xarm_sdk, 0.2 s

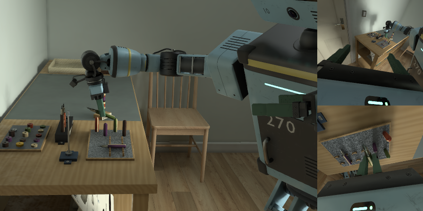R 285 -708 113, -19 11 -97, -52 -85 0, 14. L 406 109 393, 21 -95 -23, -98 -21 -5, 110. Base. Camera 1001 497 587, -61 -74 -30, -78 62 6
right.set_servo_cartesian([285.5, -708.4, 113.4, 179.8, 12.9, -31.6])
right.set_gripper_position(105)
left.set_servo_cartesian([405.7, 109.5, 392.5, -168.2, -76.2, -89.5])
left.set_gripper_position(850)
base.move(0.0, 0.0, 0.0)

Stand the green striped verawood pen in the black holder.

right.set_servo_cartesian([295.9, -729.9, 122.7, 179.6, 4.1, -31.6])
right.set_gripper_position(0)
left.set_servo_cartesian([405.4, 109.4, 392.6, -168.1, -76.2, -89.5])
base.move(-0.1, 0.0, 0.0)
